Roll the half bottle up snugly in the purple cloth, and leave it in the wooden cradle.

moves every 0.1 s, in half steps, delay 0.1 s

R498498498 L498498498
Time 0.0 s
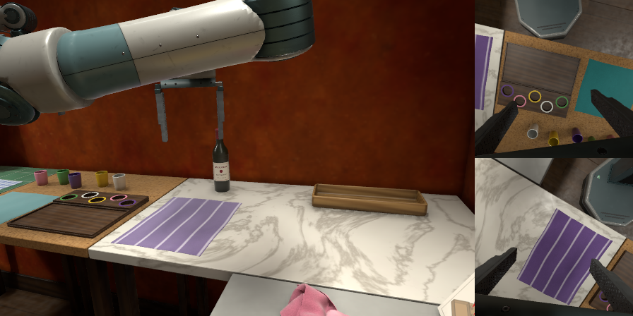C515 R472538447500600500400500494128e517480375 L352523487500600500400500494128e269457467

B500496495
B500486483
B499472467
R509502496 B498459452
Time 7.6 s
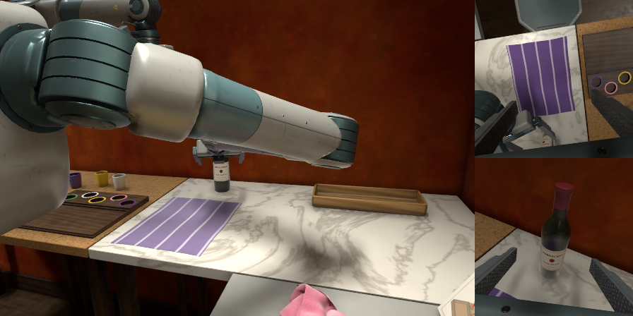C515 R484572521497550586600500503128e545532402 L443523472500600500405500531128e359456484

hold
R496498501
R497506515
R494516532500500500494
R495528554
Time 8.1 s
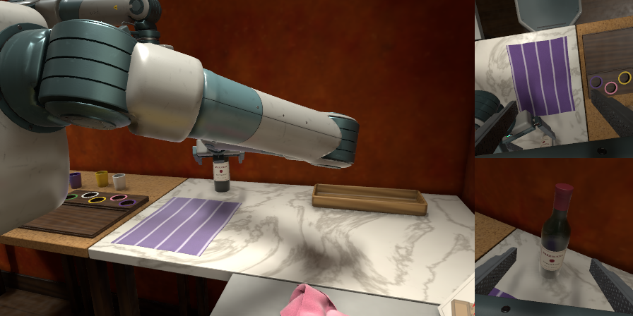C515 R484572521497550586600500503128e545532402 L443523472500600500405500531128e359456484

R494538573500500500484
R494544581
R494544581502500500478
R496538570
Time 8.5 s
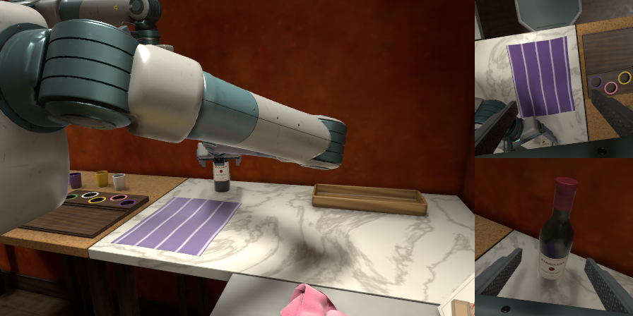C515 R483577531497550586600500503110e540534408 L443523472500600500405500531128e359456484

R495530556
R497518533
hold
R497502505
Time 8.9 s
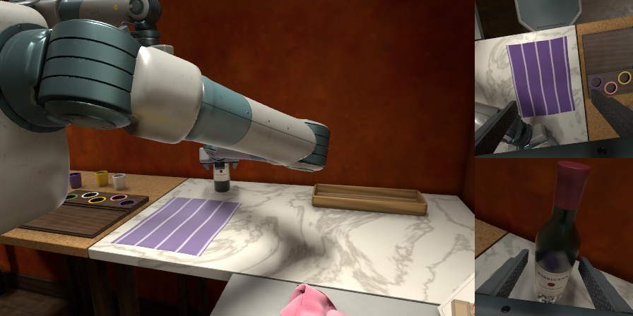C515 R483582541497550587600500503088e534536414 L443523472500600500405500531128e359456484

R498500500500502500484
hold
hold
hold
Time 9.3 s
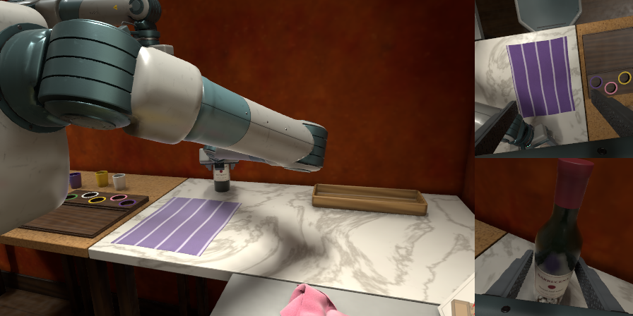C515 R483583542497550587600500503072e533537415 L443523472500600500405500531128e359456484

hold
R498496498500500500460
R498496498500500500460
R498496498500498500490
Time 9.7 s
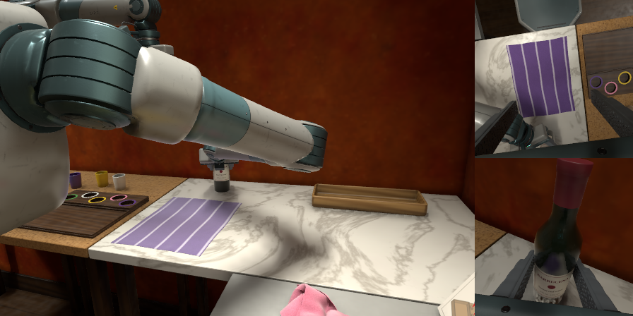C515 R483583542498550587600500503062e533537415 L443523472500600500405500531128e359456484

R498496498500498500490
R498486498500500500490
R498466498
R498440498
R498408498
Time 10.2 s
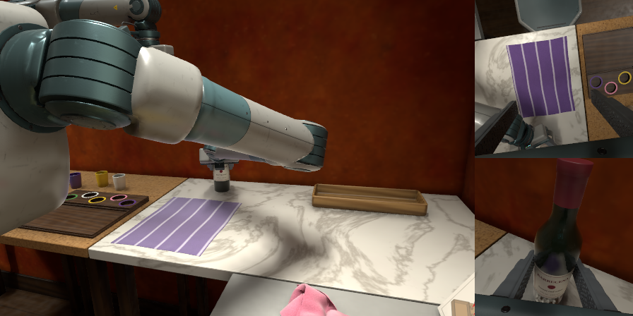C515 R483583542497550586600500503062e534536415 L443523472500600500405500531128e359456484

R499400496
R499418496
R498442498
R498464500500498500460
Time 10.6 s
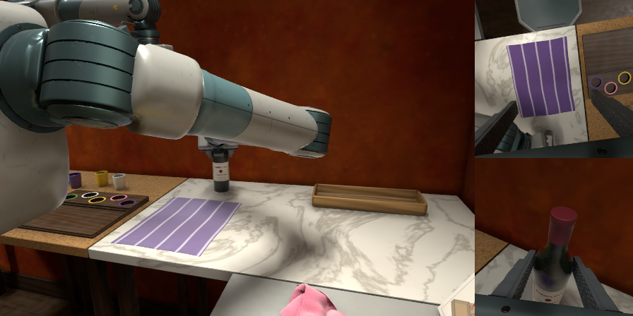C515 R483570541498550587600500502062e536529416 L443523472500600500405500531128e359456484

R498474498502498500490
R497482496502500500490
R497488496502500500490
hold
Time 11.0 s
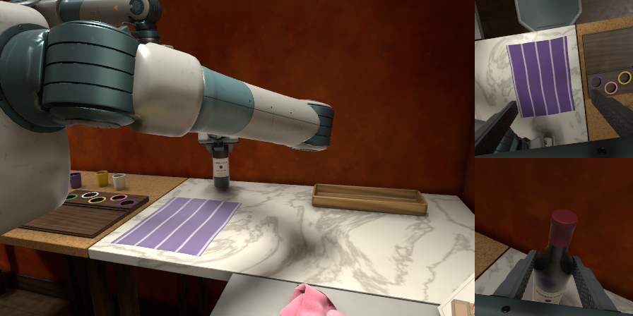C515 R483566542497550587600500503061e537526416 L443523472500600500405500531128e359456484

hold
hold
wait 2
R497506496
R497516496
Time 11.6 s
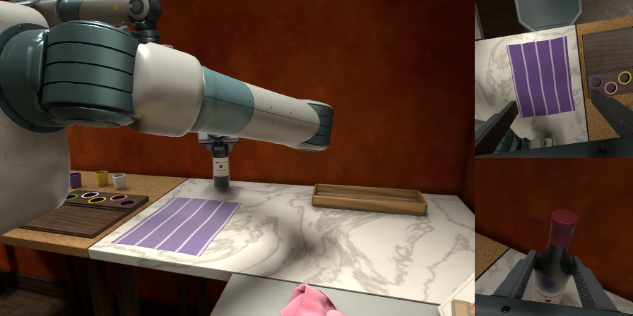C515 R483566542497550587600500503061e537526416 L443523472500600500405500531128e359456484

R497518496
hold
hold
hold
